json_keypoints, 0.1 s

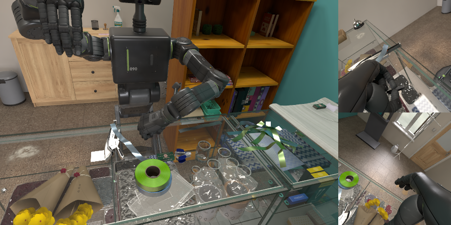R 544 -222 365, 0 0 -100, 100 0 0, 96, tips 15 -12 123, 21 106 124, 4 106 125, -13 107 122, -28 104 102. L 472 -32 6, -25 6 -97, 22 98 0, 0, tips 17 -36 106, 19 -53 108, 6 -44 71, -10 -41 62, -21 -39 57. Camera 1051 -158 504, -79 26 -56, 26 96 8
{"right": {"points": [543.6, -222.3, 484.9, 485.7, -221.6, 364.8, 601.7, -221.8, 365.0], "thumb": [14.9, -12.0, 123.1], "index": [21.1, 105.6, 124.2], "middle": [3.9, 106.3, 125.3], "ring": [-12.6, 106.7, 121.6], "little": [-28.2, 104.3, 102.2]}, "left": {"points": [501.8, -39.1, 121.8, 473.8, -22.4, 5.9, 469.4, -41.9, 5.9], "thumb": [17.5, -36.3, 106.2], "index": [18.9, -52.7, 108.1], "middle": [6.5, -43.6, 70.7], "ring": [-9.8, -41.0, 62.4], "little": [-21.3, -39.4, 56.8]}}

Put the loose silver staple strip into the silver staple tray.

{"right": {"points": [543.4, -222.1, 485.0, 485.6, -221.5, 364.9, 601.6, -221.7, 365.1]}, "left": {"points": [502.0, -38.2, 135.7, 474.0, -21.5, 19.8, 469.7, -41.0, 19.8], "thumb": [18.1, -37.8, 105.8], "index": [19.7, -50.7, 107.6], "middle": [6.3, -43.5, 71.3], "ring": [-9.9, -40.3, 62.9], "little": [-21.1, -39.3, 56.7]}}
